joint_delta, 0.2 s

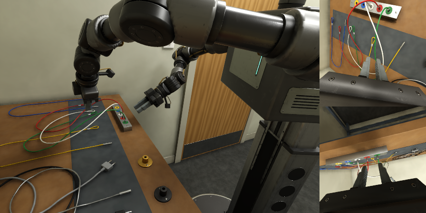R joints 52 56 -102 128 24 -49 59, 494 -205 879, 77 35 -53, -42 91 0, 32. L joints 100 -2 -121 61 -40 19 -164, 675 -44 962, 21 -37 -91, -46 78 -42, 16. Torso joints 749. Base. Camera 440 576 1268, -6 -90 -43, -100 3 8

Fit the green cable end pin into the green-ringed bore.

R500500500499500501501500 L501502501504500498501500 B500500500
